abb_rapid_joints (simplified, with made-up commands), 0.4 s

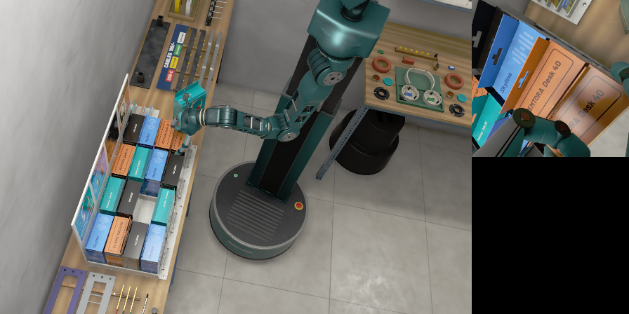R joints 52 2 118 -26 -53 -156, 312 -407 167, 15 -51 -85, -24 81 -53, 111, tips 0 27 99, 72 42 151, -70 41 152. Torso joints 796. Base. Camera 1162 0 1594, -52 -9 -85, -41 90 15
MoveAbsJ [52.1,2.5,117.9,-26.1,-52.6,-156.4], v10, fine, tool0;
g_MoveTo 111.3;
Set_thumb [0.0,27.2,99.3];
Set_index [72.2,41.7,151.2];
Set_middle [-70.4,40.6,152.4];
Set_torso [796.5];
Set_base [0.0,0.0,0.0];

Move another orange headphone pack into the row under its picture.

MoveAbsJ [51.8,4.8,122.2,-24.5,-58.7,-159.6], v80, fine, tool0;
g_MoveTo 110.3;
Set_thumb [0.0,27.7,100.8];
Set_index [71.4,41.2,151.1];
Set_middle [-69.6,40.8,151.4];
Set_base [0.1,0.0,0.0];
